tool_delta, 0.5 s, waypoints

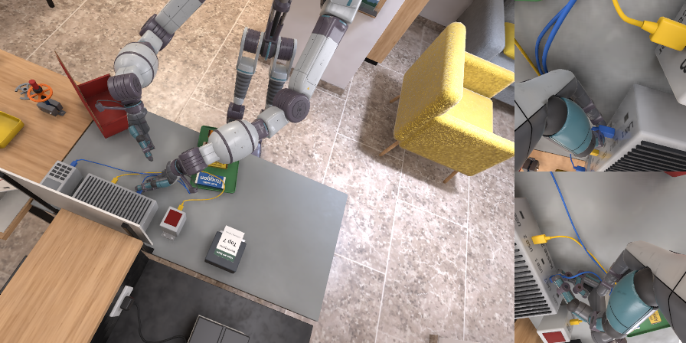R -212 1048 508, 45 32 -84, -5 94 33, 17, tips 22 32 153, 23 84 155, 9 55 92. L -239 1144 409, -90 16 -41, 1 -93 -38, 0, tips 14 -49 152, 25 -72 157, 9 -55 79. Base. Camera 1992, 17 90 41, 98 -18 0

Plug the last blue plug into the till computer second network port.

R500499499500500500499t500500500i500500500m500500500 L498500499500500500515t508515502i498490498m500501514
